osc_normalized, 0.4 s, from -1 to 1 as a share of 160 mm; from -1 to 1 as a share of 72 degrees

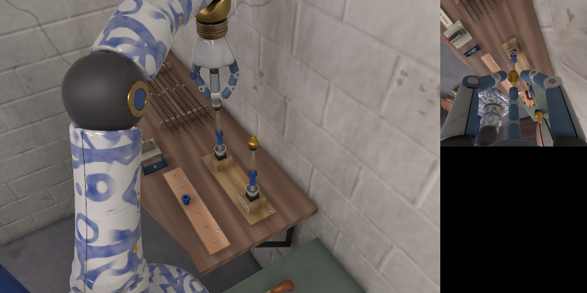R 455 261 230, -2 -1 -100, 38 -93 0, 29, tips 0 -22 146, 19 11 147, -20 11 146. Camera 87 -256 699, 41 58 -70, 78 -62 -5

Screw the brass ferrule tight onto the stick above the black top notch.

[0.000, -0.002, -0.001, 0.015, 0.002, 0.633, 0.58, 0.000, 0.000, 0.000, 0.000, 0.000, 0.000, 0.000, 0.000, 0.000]
